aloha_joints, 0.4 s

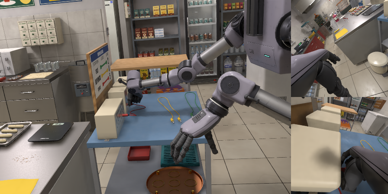R joints 43 23 35 -16 -71 116, 585 -619 42, 38 -2 -92, -46 -87 -17, 0, tips 10 36 107, 22 56 110, 5 46 62, -12 43 55, -28 40 50. L joints 3 52 129 -139 84 -150, 412 289 186, 0 0 -100, -100 0 0, 96, tips 15 12 123, 26 -105 124, 5 -106 125, -16 -106 122, -40 -102 103. Torso joints 527. Base. Camera 585 1001 596, -6 -95 -30, -99 9 -9
[0.053, 0.912, 2.258, -2.420, 1.462, -2.613, 1.00, 0.015, 0.012, 0.123, 0.026, -0.105, 0.124, 0.005, -0.106, 0.125, -0.016, -0.106, 0.122, -0.040, -0.102, 0.103, 0.754, 0.402, 0.609, -0.272, -1.232, 2.017, 0.00, 0.010, 0.036, 0.107, 0.022, 0.056, 0.110, 0.005, 0.046, 0.062, -0.012, 0.043, 0.055, -0.028, 0.040, 0.050, 0.527, 0.000, 0.000, 0.000]

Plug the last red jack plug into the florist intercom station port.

[0.051, 0.912, 2.259, -2.420, 1.461, -2.612, 1.00, 0.015, 0.012, 0.123, 0.026, -0.105, 0.124, 0.005, -0.106, 0.125, -0.016, -0.106, 0.122, -0.040, -0.102, 0.103, 0.655, 0.436, 0.819, -0.201, -1.323, 1.952, 0.02, 0.010, 0.034, 0.107, 0.022, 0.056, 0.110, 0.005, 0.046, 0.062, -0.012, 0.043, 0.055, -0.028, 0.040, 0.050, 0.527, 0.000, 0.000, 0.000]
